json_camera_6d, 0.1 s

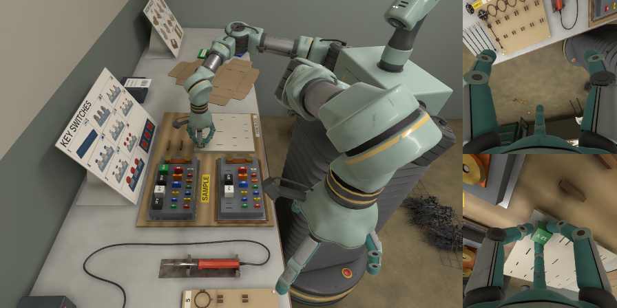R -116 -47 1053, -4 71 70, -3 -70 71, 27, tips 0 -20 145, 20 10 146, -20 10 146. L 133 149 428, -3 72 70, -21 -69 70, 142, tips 0 82 147, 71 -41 147, -71 -41 147. Base. Camera 754, 4 -72 -70
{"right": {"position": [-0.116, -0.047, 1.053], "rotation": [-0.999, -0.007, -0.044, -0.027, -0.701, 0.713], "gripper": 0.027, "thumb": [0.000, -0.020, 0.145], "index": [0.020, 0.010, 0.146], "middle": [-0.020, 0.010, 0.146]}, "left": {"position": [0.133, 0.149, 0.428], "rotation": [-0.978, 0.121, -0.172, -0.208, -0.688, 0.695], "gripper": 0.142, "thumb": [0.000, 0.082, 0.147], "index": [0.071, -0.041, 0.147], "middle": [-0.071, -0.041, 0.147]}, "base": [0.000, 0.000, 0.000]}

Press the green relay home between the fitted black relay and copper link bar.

{"right": {"position": [-0.116, -0.046, 1.054], "rotation": [-0.999, -0.006, -0.045, -0.028, -0.700, 0.713], "gripper": 0.009, "thumb": [0.000, -0.015, 0.143], "index": [0.009, 0.006, 0.141], "middle": [-0.008, 0.005, 0.141]}, "left": {"position": [0.133, 0.149, 0.428], "rotation": [-0.978, 0.121, -0.172, -0.208, -0.688, 0.695], "gripper": 0.142, "thumb": [0.000, 0.082, 0.147], "index": [0.071, -0.041, 0.147], "middle": [-0.071, -0.041, 0.147]}, "base": [0.000, 0.000, 0.000]}
